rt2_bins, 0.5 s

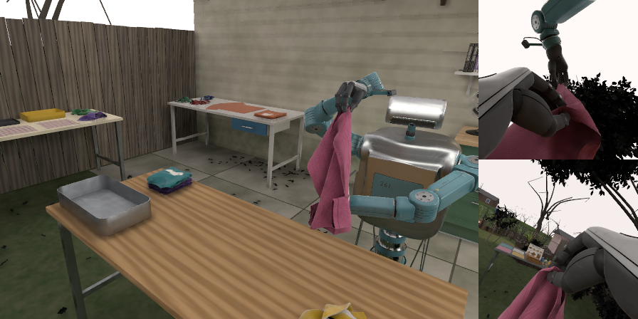R 594 -97 1398, 71 9 -70, 69 -27 67, 0, tips 15 41 122, 21 56 124, 4 56 124. L 572 -148 1216, 78 -31 54, 42 -39 -82, 7, tips 17 -39 121, 21 -59 124, 4 -63 124. Base. Camera 1528 270 1576, -72 -61 -34, -65 76 2

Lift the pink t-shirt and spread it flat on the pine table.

0 128 128 128 128 128 128 254 128 128 128 128 128 128 128 128 128 129 128 129 128 128 128 255 128 125 127 128 130 127 128 130 127 128 128 128
